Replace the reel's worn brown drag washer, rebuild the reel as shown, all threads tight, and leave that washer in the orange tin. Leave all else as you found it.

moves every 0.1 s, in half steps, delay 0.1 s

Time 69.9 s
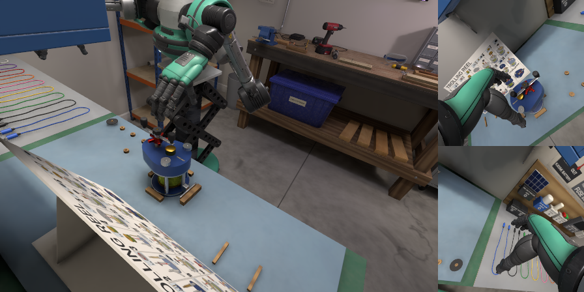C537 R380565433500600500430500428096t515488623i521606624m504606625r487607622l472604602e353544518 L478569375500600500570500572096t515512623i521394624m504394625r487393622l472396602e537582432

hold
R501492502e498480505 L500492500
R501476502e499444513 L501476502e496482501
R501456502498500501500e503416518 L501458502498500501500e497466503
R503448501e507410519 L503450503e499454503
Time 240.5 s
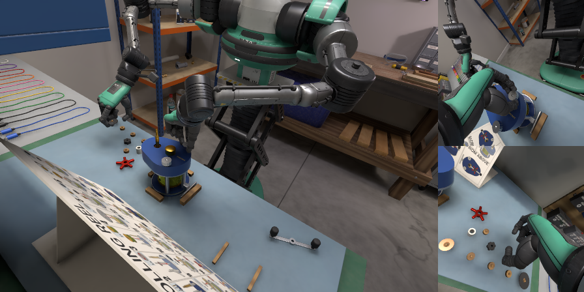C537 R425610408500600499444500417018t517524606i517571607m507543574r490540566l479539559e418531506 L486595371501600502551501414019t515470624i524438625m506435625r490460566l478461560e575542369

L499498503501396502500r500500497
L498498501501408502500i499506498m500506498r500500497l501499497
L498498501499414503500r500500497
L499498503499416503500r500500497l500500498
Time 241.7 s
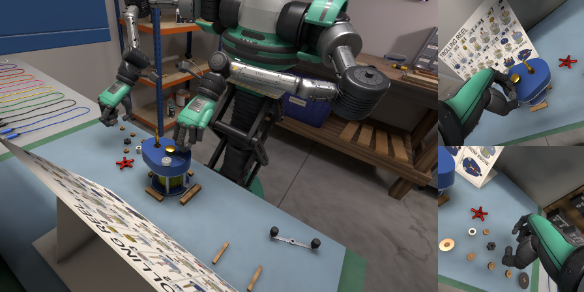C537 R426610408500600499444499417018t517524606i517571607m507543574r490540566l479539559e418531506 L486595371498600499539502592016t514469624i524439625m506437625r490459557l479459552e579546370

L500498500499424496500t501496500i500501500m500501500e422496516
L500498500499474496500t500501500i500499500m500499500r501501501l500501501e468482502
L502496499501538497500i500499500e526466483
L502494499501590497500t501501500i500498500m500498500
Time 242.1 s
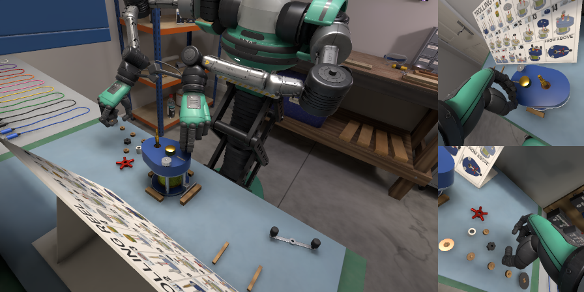C537 R425610408500600499444499417018t517524606i517571607m507543574r490540566l479539559e418531506 L485595371499600497485502599018t513470624i524438625m506437625r490459557l478459552e564547373

L503494501502614499500t501502500i500497500m500498500
L505496502502620499500m500498500
L504498500502618499500t499501499
L503500501501614502500i500498500r500500501l501500501
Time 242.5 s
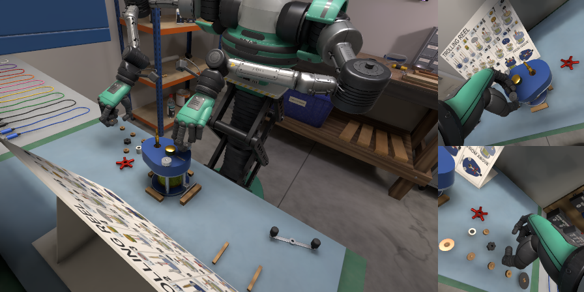C537 R426610408500600499444499417018t517524606i517571607m507543574r490540566l479539559e418531506 L485594371499600499556502583023t515473624i524436625m506434625r491460558l478460552e582540368

L502500499501604502500t500501500m500499500r500501502l500500502
L502498499503592501500i500498500r499499505l501502503e530476499
L501498497503586501500m500499500r499500504l500501505
L499498496503584503500r500501503
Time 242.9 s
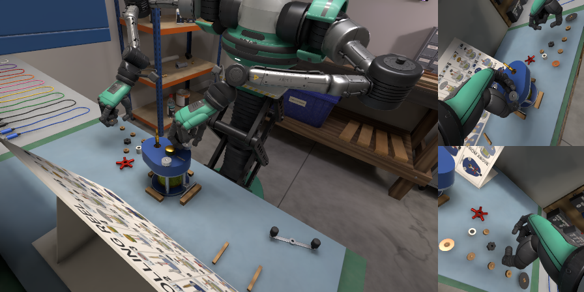C537 R426610408500600499444499417018t517524606i517571607m507543574r490540566l479539559e418531506 L486594371499600499598501521026t514474624i524433625m506433625r491460560l478460554e594536368

L499498496503582503500r500501503
L499498498503582501500l500500502
L502500499502594499500
L500502500502610499500r500499501l501500501
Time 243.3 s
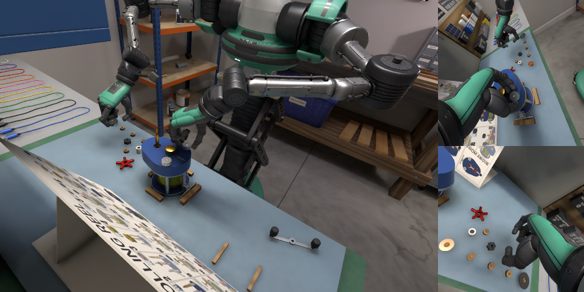C537 R426610408500600499444499417018t517524606i517571607m507543574r490540566l479539559e418531506 L486594371499600501592502461026t515474624i524433625m506433625r490461565l478461559e590537368

L500506500503618501500r500499501
L498506501503618501500m500501500
L499502503502582499500t500496500i500504500m500505500
L499498503499534498500
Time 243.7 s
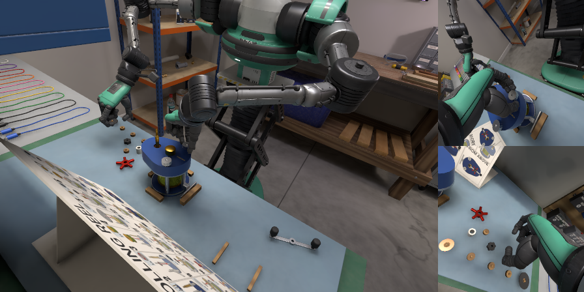C537 R425610408500600499444499417018t517524606i517571607m507543574r490540566l479539559e418531506 L486595370499600502534502406026t515474624i524433625m506433625r490460566l479461560e570542370

Lm500505500
L504500499499498498500t500497500i500504500
L502500499500460500500t501500500i500499500m500501500e541498490
L500502500500412500500t501496499i499501499m500503498r500500499l500500499
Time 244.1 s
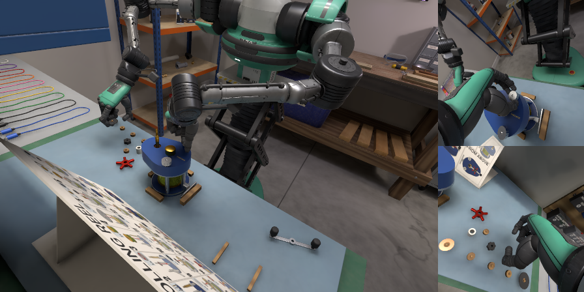C537 R426610408500600499444499417018t517524606i517571607m507543574r490540566l479539559e418531506 L486595371500600502519502402019t514471624i524437625m506437626r490460566l479461560e565541371

L503500501500386500500t502491498i499503499m500505498r500500497l500500497
L503500501500382500500t502488497i499505499m500506498e609488493
L501498504501394502500r500500497l501500497
L501498504501408502500i499506498m499507497r500500497
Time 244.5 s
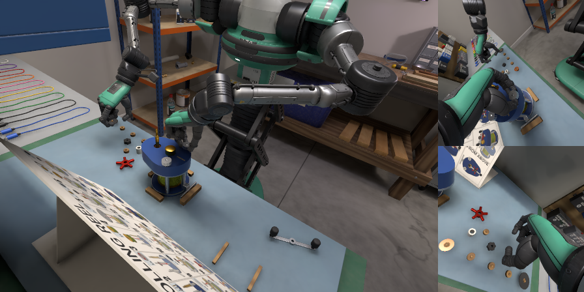C537 R426610408500600499444499417018t517524606i517571607m507543574r490540566l479539559e418531506 L486595370500600501580501440017t514469624i523437625m506438625r490460563l479461557e585540368

L500500504501416502500l501499498
L500500504500418500500r500500497l500500498
L500500504500418500500t502489497m500505498l500500498
L500500504498416501500i500505499r500499497l500500498
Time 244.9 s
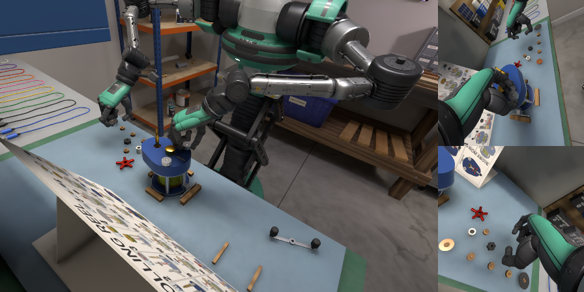C537 R426610408500600499444499417018t517524606i517571607m507543574r490540566l479539559e418531506 L486595371499600500600501499016t514469624i523437625m506439625r490460560l479460555e594536368

L499502503498406501500
L498502501500394500500
L496500501500386500500t504489497m500507498r499499499l500499499
L496498501498382501500
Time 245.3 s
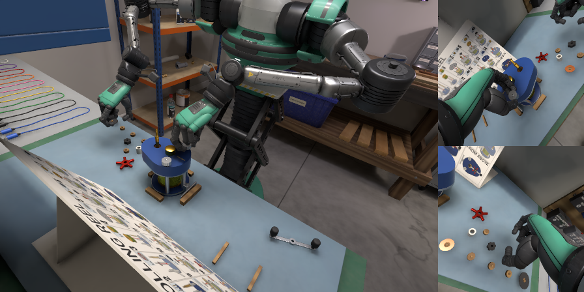C537 R426610408500600499444499417018t517524606i517571607m507543574r490540566l479539559e418531506 L486595371499600500578501562016t514469624i524438625m506438625r491459558l479460553e590540369

L496498501497378499500e388530516
L496500500497378499500t502489497m500505498r500499499l500499499e383524525
L496498501497408499500t501494499i499502500m500502499e411508520
L496498501497456499500t500499500i500499500m500499500r500501500l500501500
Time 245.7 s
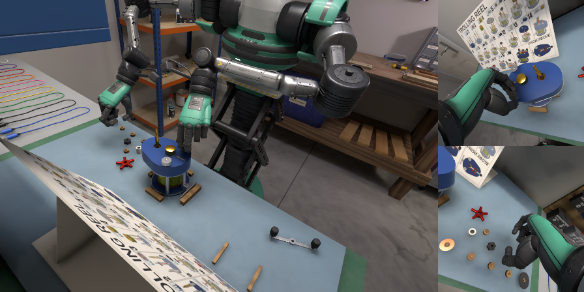C537 R426610408500600499444499417018t517524606i517571607m507543574r490540566l479539559e418531506 L486595371499600499502501600016t514470624i524438625m506439625r490458557l478459552e569546372

L497496499497518499500t501501500i500499500m500499500r500501501l500501501e509470490
L499494498500578500500t501501500i500498500m500499500
L502494499503610501500t501502500i500497500m500498500
L503496503503620501500
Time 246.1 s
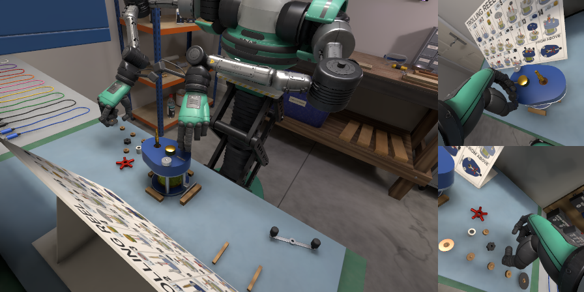C537 R425610408500600499444499417018t517524606i517571607m507543574r490540566l479539559e418531506 L485594371500600498509502600021t514472624i524437625m506437626r490459557l478459552e569542370

L503496501501620502500t500501500m500498500
L503496501501614502500i500499500m500497500r500500502l501501502e587474498
L502498499501606502500t501501500i500499500l501502503
L500498500503594503500i500499500r500501506l501501505
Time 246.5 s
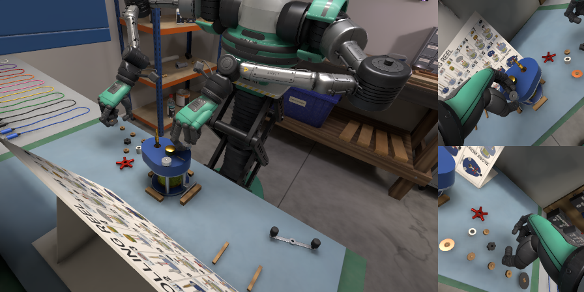C537 R426610408500600499444499417018t517524606i517571607m507543574r490540566l479539559e418531506 L486594371500600499582501558024t514473624i524434625m506434626r490459558l478460553e590537368

L499498498503584503500r500501504
L499496498501580504500
L501498497501580504500i500499500r500500502l500500502
L499498498503580501500r500500502
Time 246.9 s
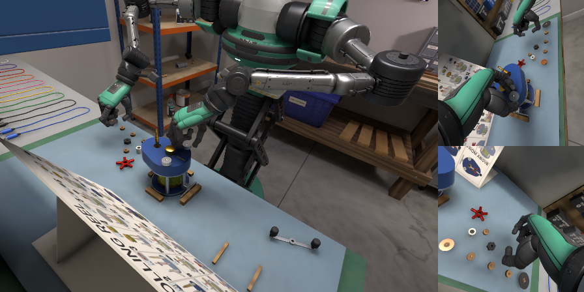C537 R426610408500600499444499417018t517524606i517571607m507543574r490540566l479539559e418531506 L486594371499600500600501496026t515474624i524433625m506433626r490460563l479461557e594534368

L499500498502588499500r500500502l500500502
L500502500502600499500r500500502
L500504500503612501500
L500504500503618501500
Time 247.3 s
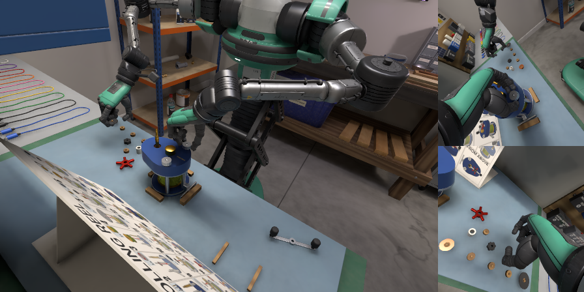C537 R426610408500600499444499417018t517524606i517571607m507543574r490540566l479539559e418531506 L486594370499600501583501444026t515474624i524432625m506433626r490460565l478461559e584539368

L498504501500602500500
L499502503500558500500
hold
L504498499499502498500
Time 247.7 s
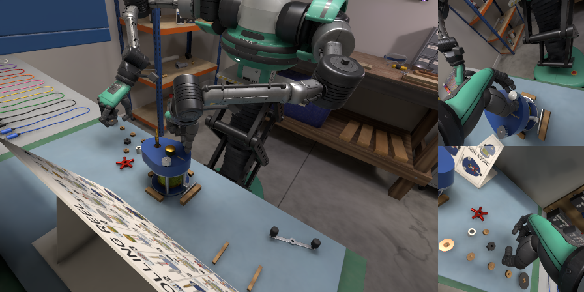C537 R425610408500600499444499417018t517524606i517571607m507543574r490540566l479539559e418531506 L486595371499600503520503402027t515474624i524432625m506433626r490460566l478461560e565541371

hold
hold
hold
L498500501t500499500m500502499
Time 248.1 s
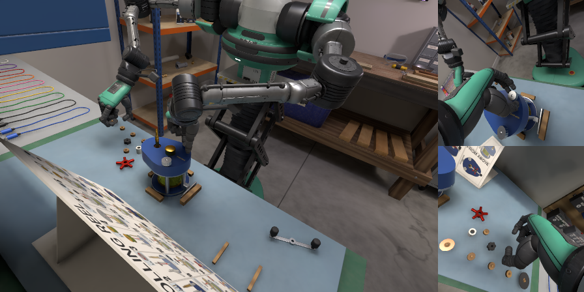C537 R426610408500600499444499417018t517524606i517571607m507543574r490540566l479539559e418531506 L486595371500600503519502402027t515474624i524432625m506433626r490460566l478461560e565541371

L498500501500498500500t500495500i500504500m500506499
Lm500505500
L500500500500492500500t500496500i500504500m500504500e509494496
L500500500500452500500t500501500i500504500m500499500e551498488
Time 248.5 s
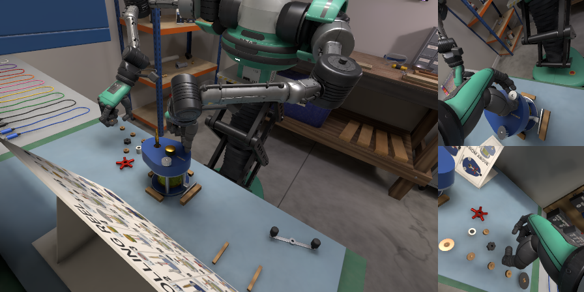C537 R426610408500600499444499417018t517524606i517571607m507543574r490540566l479539559e418531506 L486595371500600502520502402020t515471624i524435625m506436625r490460566l478461560e565541371

L502502499500406500500t500496499i499500500m500502499r500500499l500500499
L503500501500386500500t501491497i499502499m500505498r500500497l500500498e616496489
L503500501501384502500t501487496i499504498m500507497l501500497
L501498502501398502500t502489497i499506498m499506498r500500497
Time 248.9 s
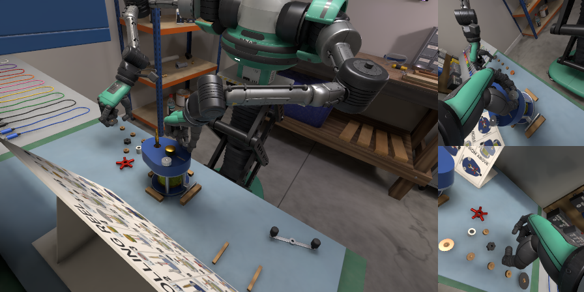C537 R425610408500600499444499417018t517524606i517571607m507543574r490540566l479539559e418531506 L486595371500600502561502421018t515470624i524436625m506437625r490460566l478461559e581540368

L499498503499412503500r500500497l501499497
L499498503499420503500r500500497
L500498504501420502500r500500497l500500498
L499498503500418500500r500500497l500500498
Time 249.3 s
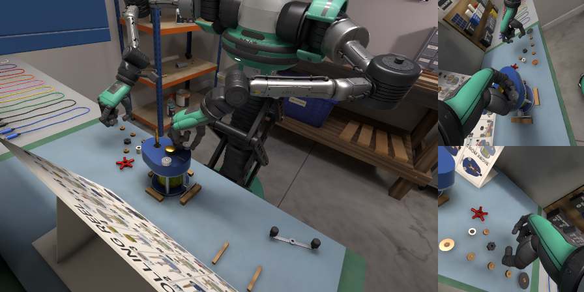C537 R426610408500600499444499417018t517524606i517571607m507543574r490540566l479539559e418531506 L486595371498600500599502487016t514469624i523437625m506439625r490460561l479460555e594536368

L499498503498416501500
L498500501497406499500r500499498l500499498
L496500501499396498500
L496498501498386501500e418526500
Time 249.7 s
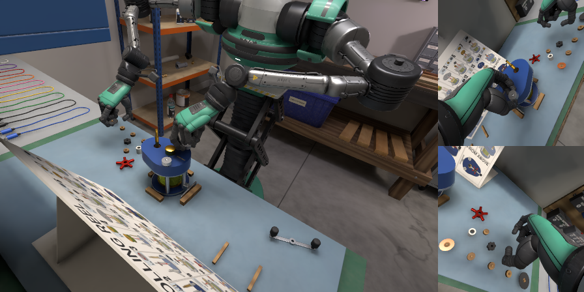C537 R426610408500600499444499417018t517524606i517571607m507543574r490540566l479539559e418531506 L486595371498600499587502548016t514469624i523437625m506439625r490460558l479460553e592538369

L496498500497382499500t504489497r499499499l500499499
L495498498497380499500
L496498500499380496500t503489497m500503498r500499499e384526527
L498498501499412496500t501495499i500502500m500502500e414504521
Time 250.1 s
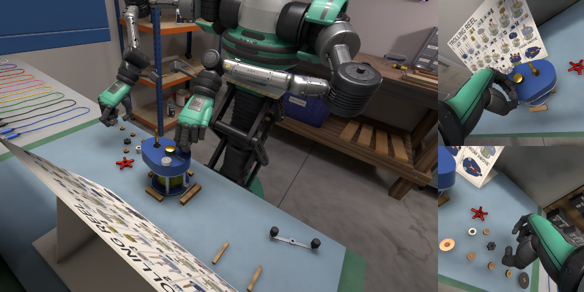C537 R426610408500600499444499417018t517524606i517571607m507543574r490540566l479539559e418531506 L486595371498600498521502598016t514469624i523437625m506439625r490459557l478458552e573545370

Lt500501500i500499500m500500501r500501501l500501501e458486508
L500496500499526498500m500499500r500501501e514466486
L500492500500582500500t501502500i500498500m500499499
L503492501502612499500t501502500i500498500m500498499
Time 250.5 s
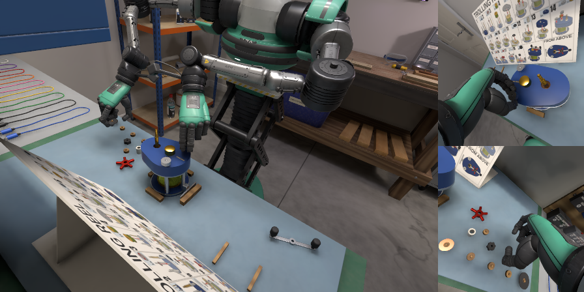C537 R425610408500600499444499417018t517524606i517571607m507543574r490540566l479539559e418531506 L485595371500600497492503600019t513471624i523436625m505437626r490459557l478459552e565542371

L503494501502620499500
L503498501500618500500i500501500
L503498501501614502500i500501500m500499500
L502498499501606502500t500501500i500499500m500498500r500500503l501501502e561474502
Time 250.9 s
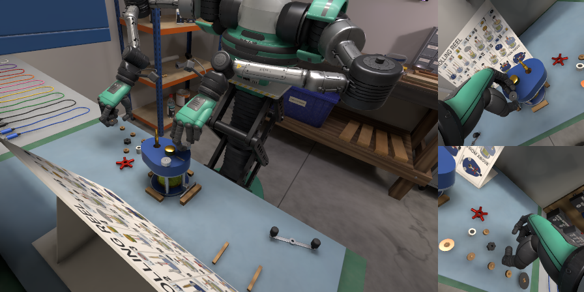C537 R426610408500600499444499417018t517524606i517571607m507543574r490540566l479539559e418531506 L485594371499600498569502572023t514472624i523435625m505435625r490459558l478459552e586537368

L501498497501592502500i500499500
L501498497503582501500t501501500i500499500r500500503l501501502
L501500497503578501500i500499500m501499500r500500504l501501502
L500500496503578501500r500500504l500501502
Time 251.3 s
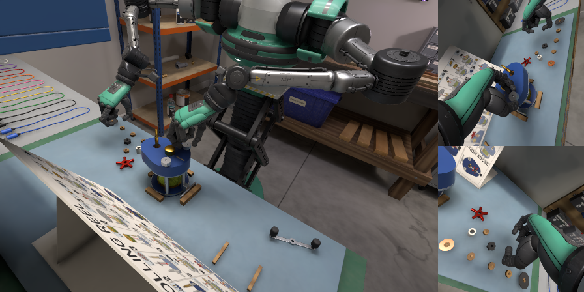C537 R426610408500600499444499417018t517524606i517571607m507543574r490540566l479539559e418531506 L486594371498600500599502511024t514473624i523434625m505433625r490459560l479460555e594533368

L499498498503578501500
L500498500503584501500r500500502l500500502e458546504
L500502500501600502500r500500502
L502506499502614499500i500499500l501500502
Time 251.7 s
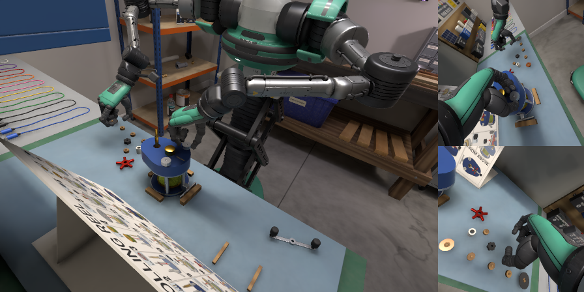C537 R426610408500600499444499417018t517524606i517571607m507543574r490540566l479539559e418531506 L486593371498600501589502454025t515473624i523433625m506433625r490460564l479461557e589538368

L499506498502622499500l500500502
L498504501502604499500t500497500i500503500m500504500
L499500503500558500500t500496500
Lm500504500
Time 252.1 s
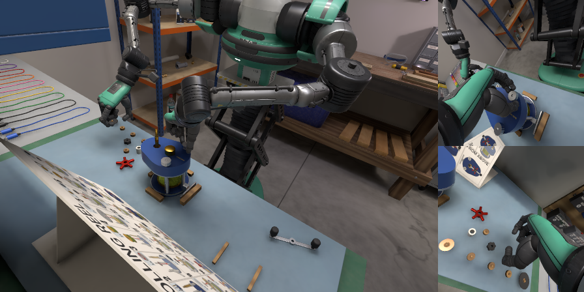C537 R426610408500600499444499417018t517524606i517571607m507543574r490540566l479539559e418531506 L486595370499600503534503406026t515473624i523433625m506433625r490460566l479461559e567542371

Lt500501500i500503500m500503500
L502500499499482498500i500503500
L500502500499436498500t501498500i500499500m499500500e568500486
L500502500499398498500t501493499i500499500m500502499r500500499l500499499
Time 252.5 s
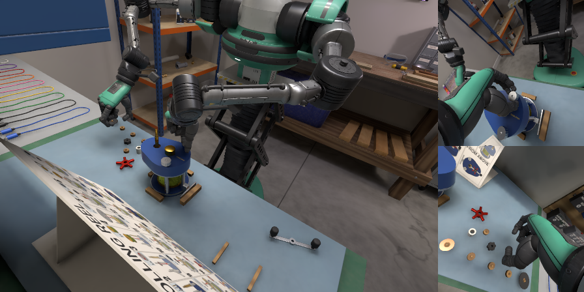C537 R426610408500600499444499417018t517524606i517571607m507543574r490540566l479539559e418531506 L486595371499600503524503403020t514473624i523437625m506437625r490460566l478461560e566542371

L503500501500384500500t501489497i500502499m500504498r500500497l501500497
L503498501499386503500t501488497i499504499m500506498l501499497e602482496
L501498504499398503500i499505499r500500497
L500498504501410502500t503490498m500506498r500500497l501500498
